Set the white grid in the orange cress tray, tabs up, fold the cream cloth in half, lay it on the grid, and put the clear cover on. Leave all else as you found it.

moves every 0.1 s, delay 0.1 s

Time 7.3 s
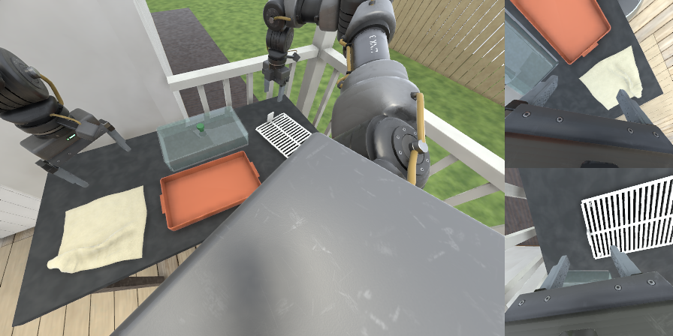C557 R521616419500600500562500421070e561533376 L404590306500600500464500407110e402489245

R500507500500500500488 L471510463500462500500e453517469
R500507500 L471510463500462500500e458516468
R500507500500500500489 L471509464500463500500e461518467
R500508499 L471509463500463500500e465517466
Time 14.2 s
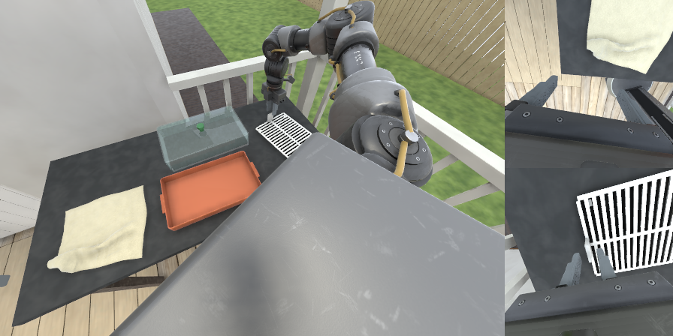C557 R522640420500600500562500422030e558545378 L355606244500600500596500528110e362515186

R500515500
R500510500
R500505500e501506501
Re502506501
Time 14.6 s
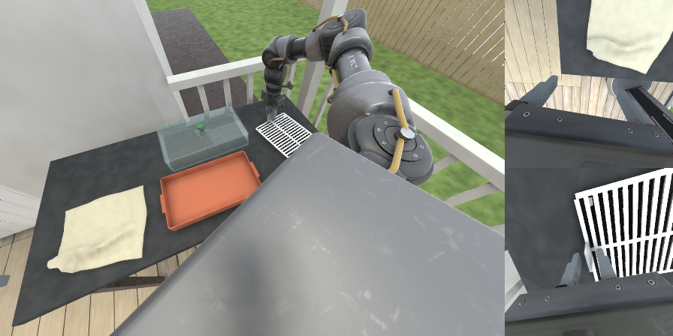C557 R521645420500600500562500422030e557548378 L355606244500600500596500528110e362515186

hold
hold
R500500500500500500470
hold
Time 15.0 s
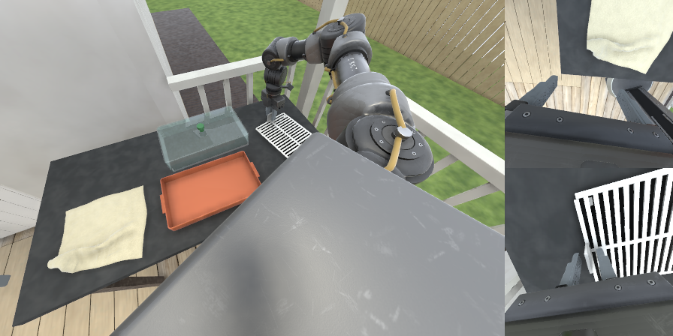C557 R521645420500600500562500422030e557549378 L355606244500600500596500528110e362515187

hold
hold
hold
hold
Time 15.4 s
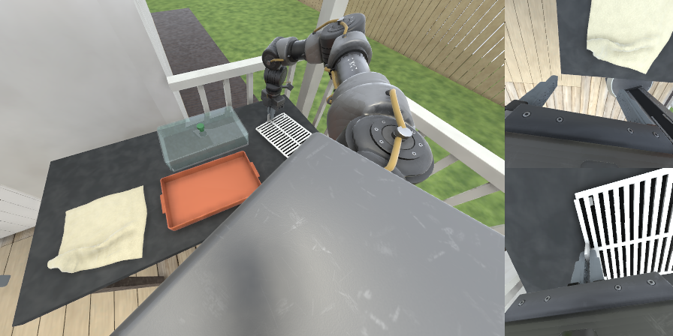C557 R521646420500600500562500422006e557549378 L355606244500600500596500528110e362515187

R500499499
R500497499
R500493500
R500488500
R500484500
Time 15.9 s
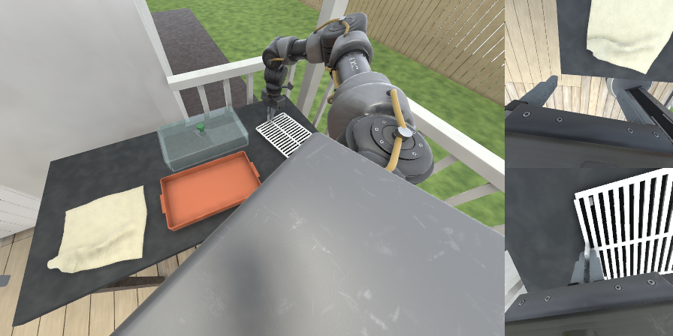C557 R521644420500600501562500422006e558548378 L355606244500600500596500528110e362515187

R500480499
R500479499
R500481500
R501485500
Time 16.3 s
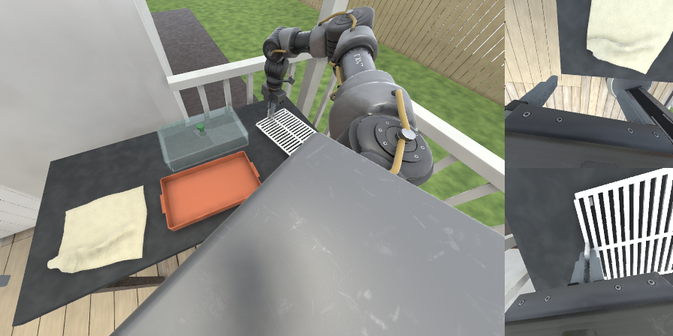C557 R521636420500600501562501422006e560544377 L355606244500600500596500528110e362515187

R501490500
R500494500
R500497499
hold
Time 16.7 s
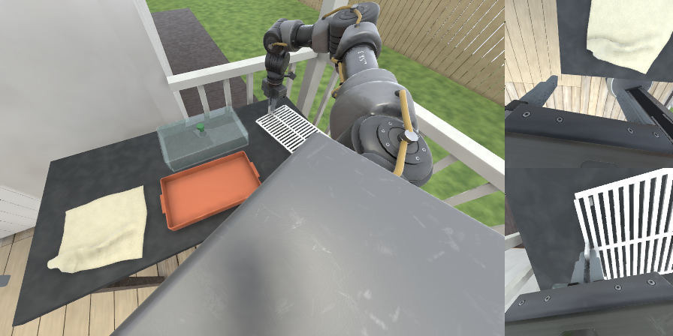C557 R521633420500600501562501422006e560543377 L355606244500600500596500528110e362515187

hold
hold
R498496497499499499500
R494492492499498499500
R488486485499495500500
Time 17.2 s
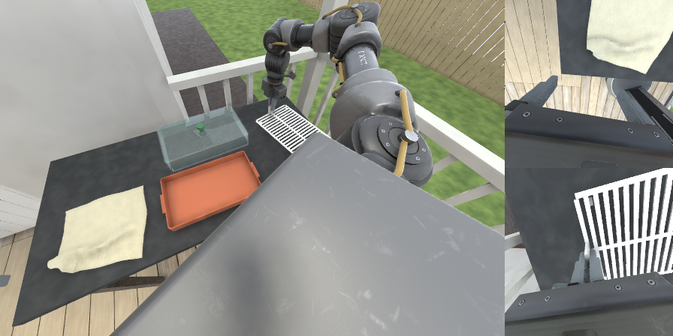C557 R521632419500600500563500422006e560543377 L355606244500600500596500528110e362515186

R482481478500493500500
R477478470500491500500e503486498
R473478465499490500500e498479498
R472482461499488499500e494481499
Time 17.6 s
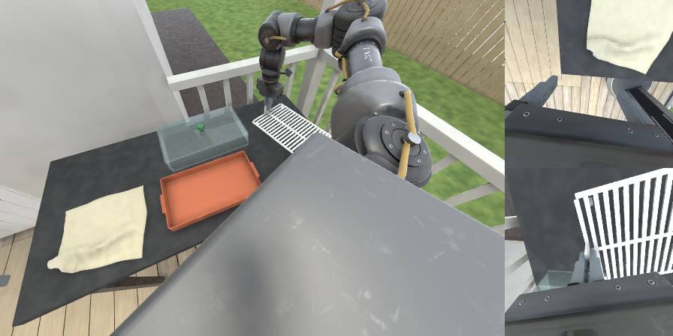C557 R513625410500600501570501429006e561537376 L355606244500600500596500528110e362515187

R470485459499488499500e489488501
R470491458499488499500e487487501
R470495457499487500500e482485501
R471497456499487500500e479486501
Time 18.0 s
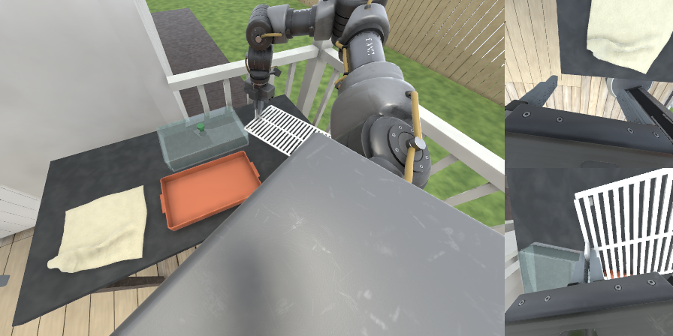C557 R502619394500600501581501441006e556532376 L355606244500600500596500528110e362515187

R471498455499487499500
R472498454499487499500
R472499454499487499500
R473499454498487500500
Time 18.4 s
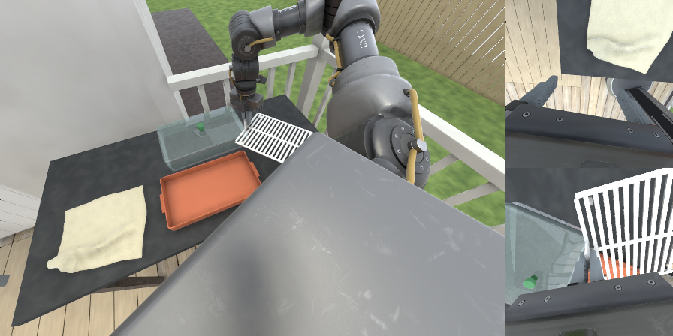C557 R490619376500600501590500456006e546529377 L355606244500600500596500528110e362515187

R474499454499487500500
R475499453499487500500e462492498
R476501453499487499500e457492496
R477503453499487499500e454496494
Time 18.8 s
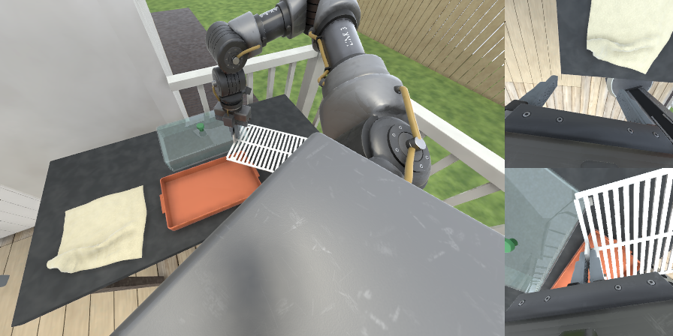C557 R480619358500600500596500473006e531526377 L355606244500600500596500528110e362515187

R478507453500487499500e452500493
R479513455500488500500e451504491
R480517457499489500500
R484519462499490499500
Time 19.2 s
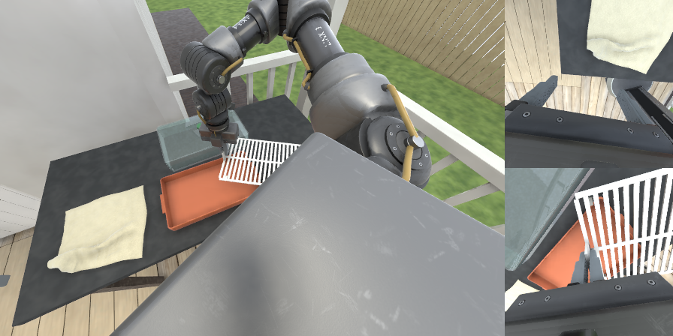C557 R471623339500600500599500490006e512528373 L355606244500600500596500528110e362515187

R487519469499491499500
R491516477500494499500
R494511486500496500500
R498504493
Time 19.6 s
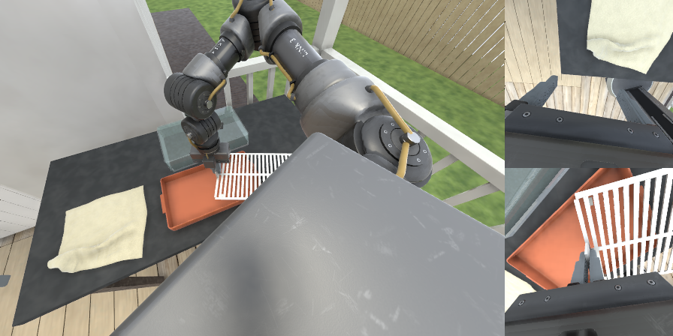C557 R466630328500600500600500500006e500533370 L355606244500600500596500528110e362515187

R500501498
hold
hold
hold
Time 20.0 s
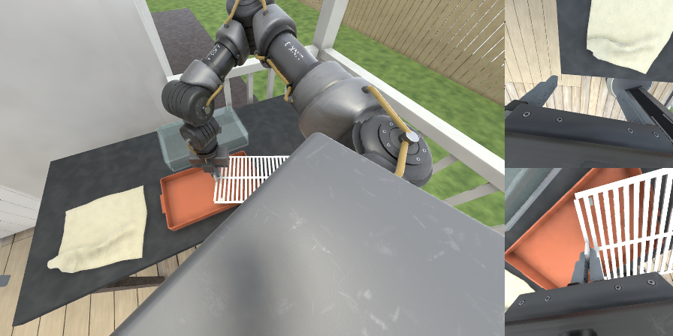C557 R466631327500600499600500502006e499534370 L355606244500600500596500528110e362515187

B501500504
B503500515
B505500532
L499501498 B507500548
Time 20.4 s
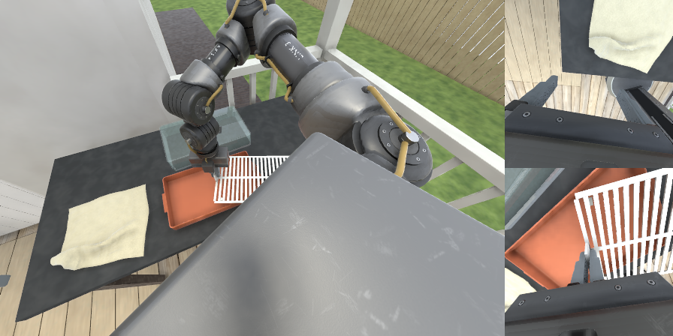C557 R466631327499600499600501502006e499534369 L355606244500600500596500528110e362515186

R498499498 L498501497 B510501560
R498499498 B512501568
B512501570
B511501568
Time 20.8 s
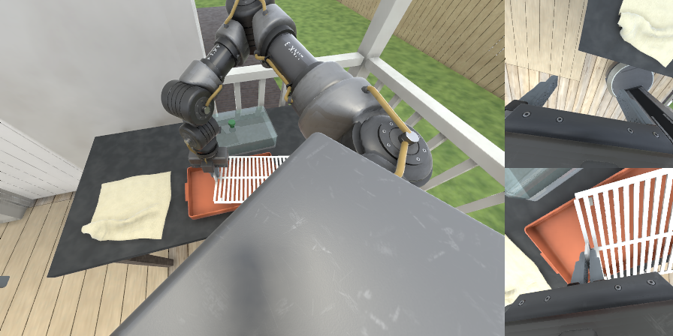C557 R466631327500600499600500502006e499534370 L355606243500600500596500528110e363515186

B510501563
B509501554
B507500540
B504500523
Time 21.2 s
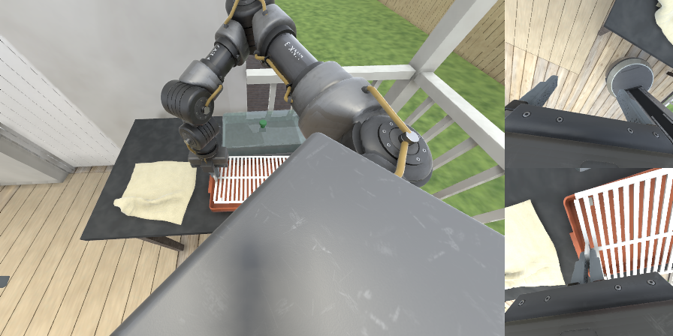C557 R466630327500600500600500502006e499534370 L355606244500600501596500528110e363515186

R502500501
L503499502
R503499501 L502499502
hold
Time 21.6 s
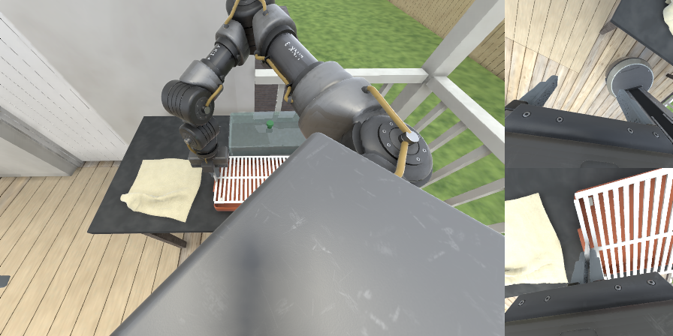C557 R466631327500600499600500502006e499534370 L355606244500600500596500528110e362515186

hold
hold
hold
hold
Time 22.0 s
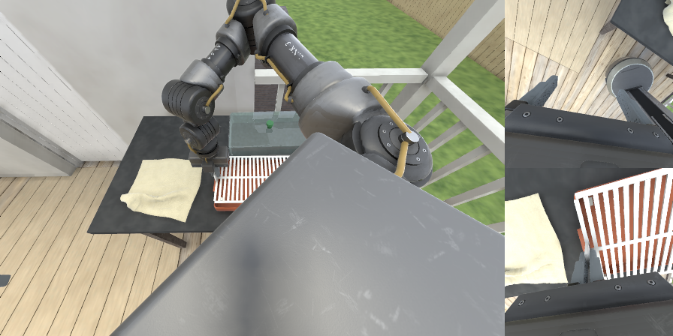C557 R466630327500600499600500502006e500534370 L355606244500600500596500528110e362515187

R502501500499500499500
R502504500497501499500
R504508500495501500500
R505510501494501500500
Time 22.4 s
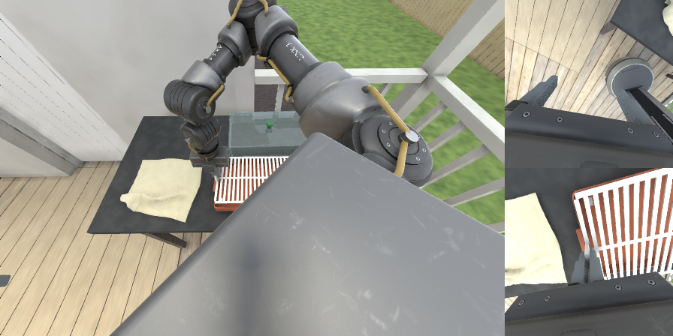C557 R467632327500600496600500501006e502536371 L355606244500600500596500528110e362515187

R505512501494501500500
R503512502494501499500
R501512502
R499511503
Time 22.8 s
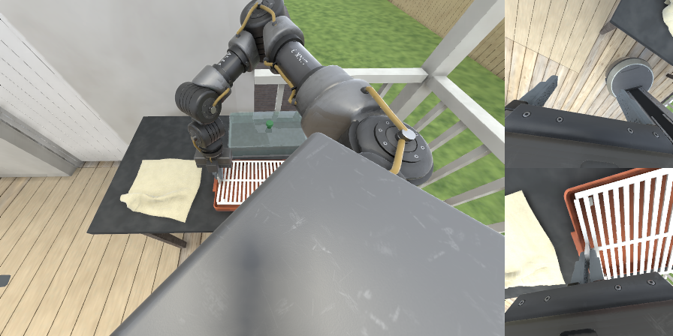C557 R468637328501599489600499500006e506541373 L355606244500600500596500528110e362515187

R500511502501500501500
R500511502503500502500
R500511500506500502500
R500510498507500502500
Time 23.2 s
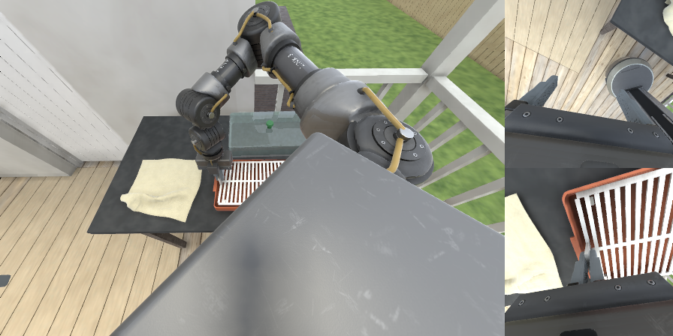C557 R468641328502600494600498499006e503544372 L355606244500600500596500528110e362515187

R499507497505499502500
R499504497503500502500
R499502499501500503500
R500501500
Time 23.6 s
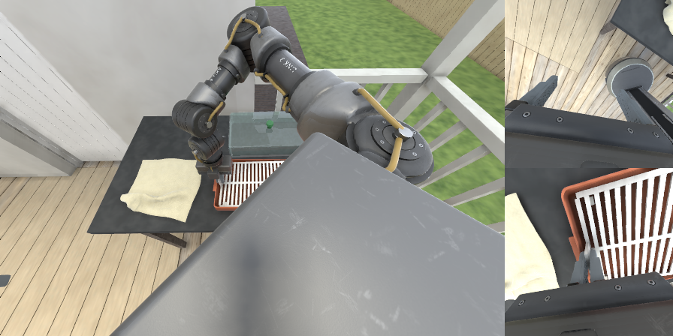C557 R468643327502600499600498500006e499545371 L355606244500600500596500528110e362515187

hold
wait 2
R499498500
R500495500
R500490500
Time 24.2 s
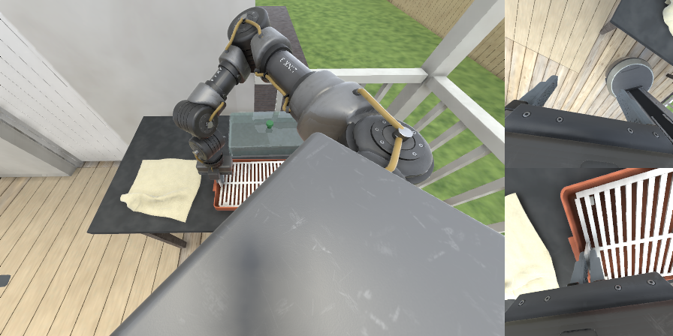C557 R468643327501600499600499500006e499544371 L355606244500600500596500528110e362515187

R500486500
R500482500
R500480500
R501480500
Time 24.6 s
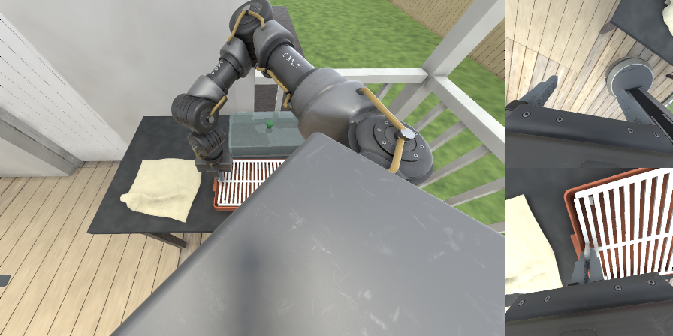C557 R468637327499600499600501500006e501539371 L355606244500600500596500528110e362515187

R500482500e499482496
R500487500
R500492500
R501496500500500499500
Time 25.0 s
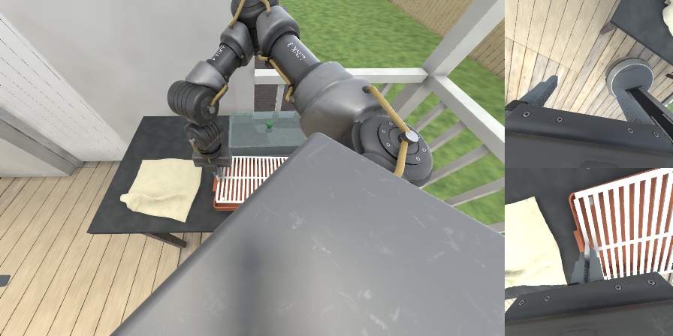C557 R468631327499600499600501500006e502534371 L355606244500600500596500528110e362515187

hold
hold
hold
R500502500502500499500
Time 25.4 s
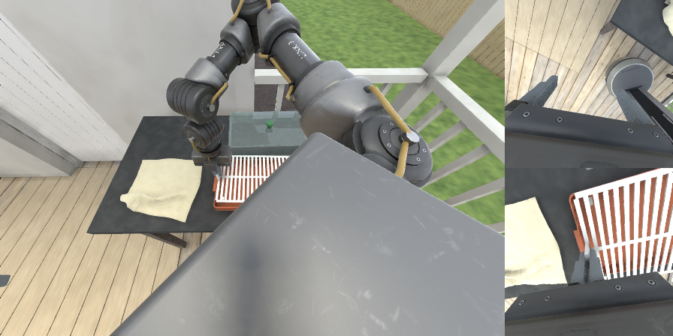C557 R468630327499600499600501500006e502533371 L355606244500600500596500528110e362515187

R500504501503500499500
R500508501505500499500
R499511501507500499500
R500513500507500499500
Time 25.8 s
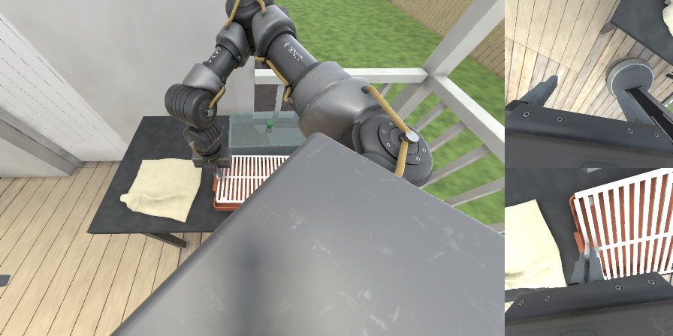C557 R468633328500600506600500500006e497535369 L355606244500600500596500528110e362515187

R500513499506500500500
R500512497
R500511497501500500500
R500511497499500501500
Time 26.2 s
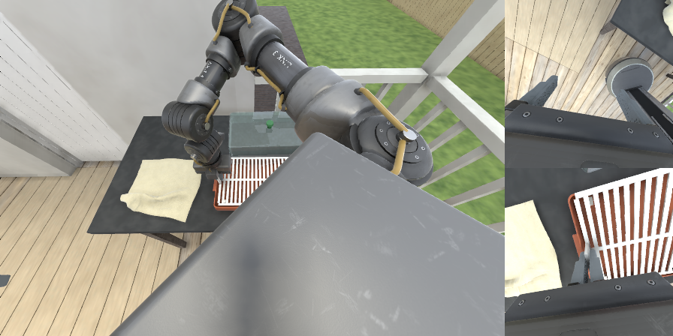C557 R468638327501599510600499500006e491539366 L355606244500600500596500528110e362515187

R500511499497500502500
R500510501495500502500
R500509502493500502500
R499507503494501502500
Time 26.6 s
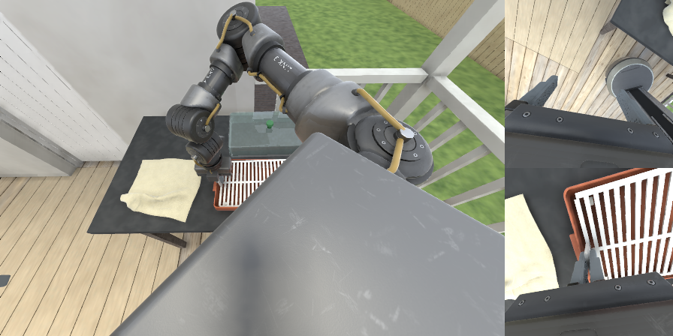C557 R468642327502600503600498500006e495543369 L355606244500600500596500528110e362515187

R499505503496501503500
hold
hold
hold
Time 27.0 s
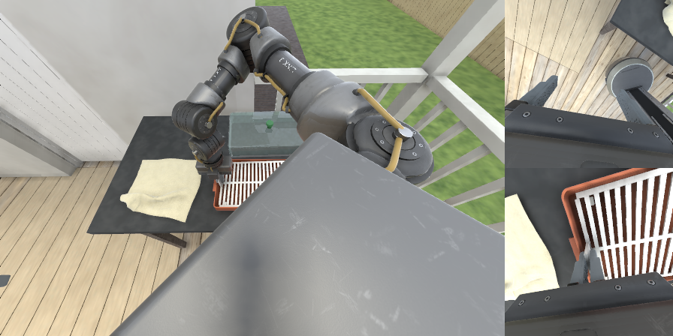C557 R468643328501600500600499500007e499545370 L355606244500600500596500528110e362515187

R500498500
R500495500
R500490500
R500486499
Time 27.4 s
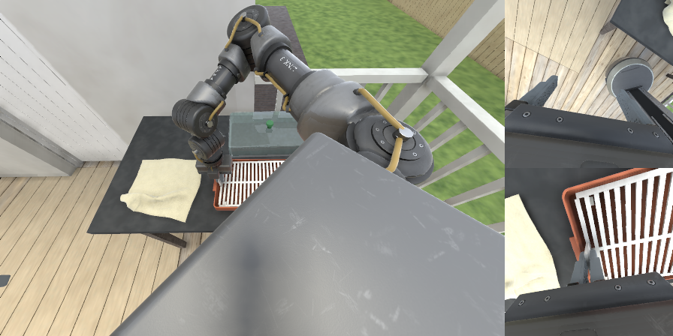C557 R468641328501600500600499499006e499543371 L355606244500600500596500528110e362515187

R499482499
R500480500
R501480500e503481499
R501482500e502482499
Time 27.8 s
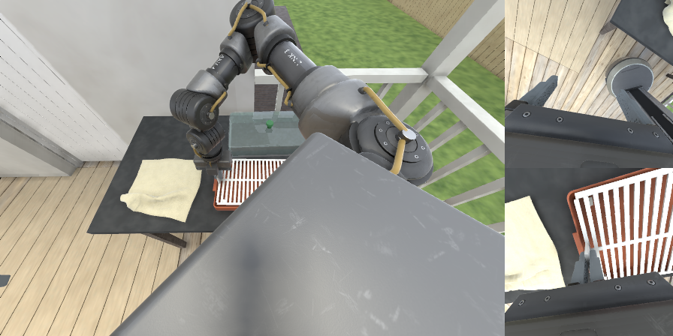C557 R468634328499600500600501499006e501537371 L355606244500600500596500528110e362515187

R500487500e501487499
R500491500
hold
hold
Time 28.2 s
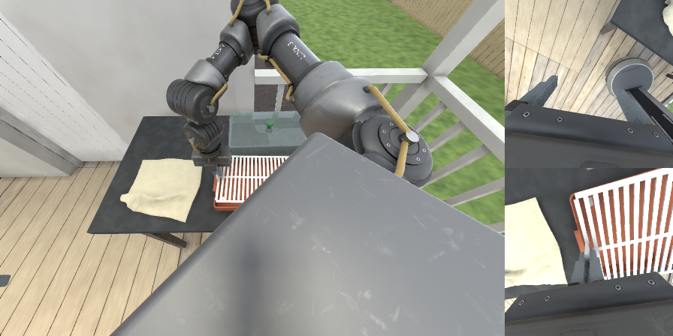C557 R468630328499600500600501499006e501534371 L355606244500600500596500528110e362515187

hold
R500502500501500499500
R500504500503500499500
R500508501505499499500
R501511501507499499500
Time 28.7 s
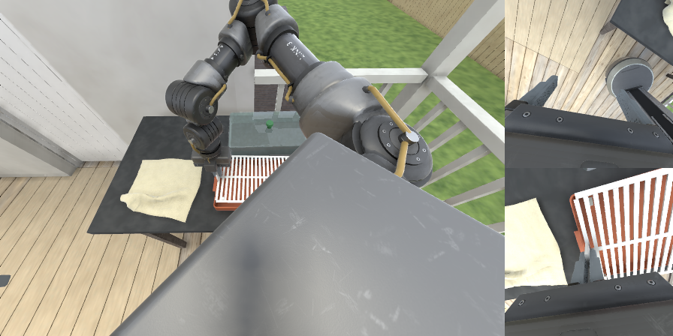C557 R467631328499600502600501500006e499535369 L355606244500600500596500528110e362515187

R501513500507500499500
R501513498506500500500
R500511497
R500511497
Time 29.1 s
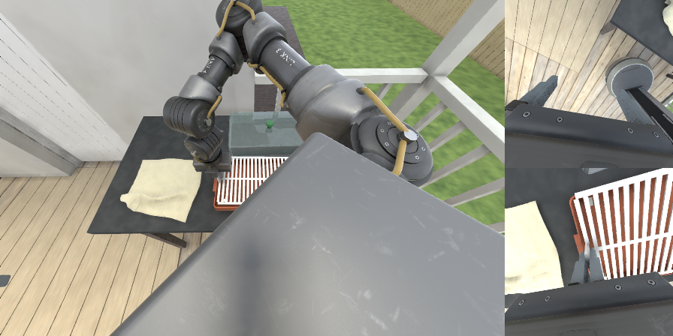C557 R468636327500599510600500500006e492538366 L355606244500600500596500528110e362515187

R500511498499500501500
R500511499497500502500
R500510501494501502500
R499509502493501502500
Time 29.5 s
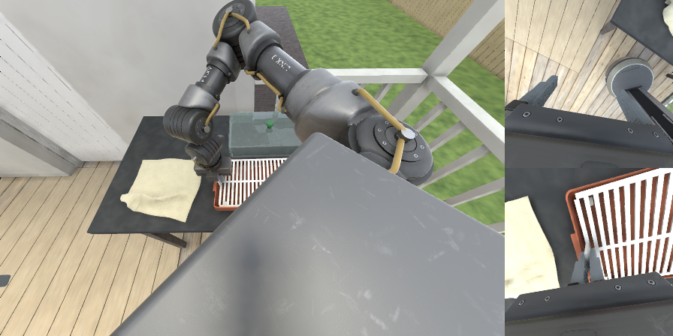C557 R468641327502600507600498501006e494542368 L355606244500600500596500528110e362515187

R499507503495500502500
R499505502497500502500
hold
R499501500499500502500
